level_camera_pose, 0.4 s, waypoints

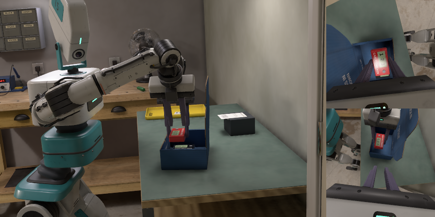R 21 337 1272, 7 86 50, 99 0 -14, 29. L 24 439 1471, 0 100 0, -99 0 14, 54. Base. Camera 548, -2 23 97, 100 7 0
R505584568507586550599500486029 L506610618500600500401500514054 B500500500

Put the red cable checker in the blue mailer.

L506618618500600500401500514050
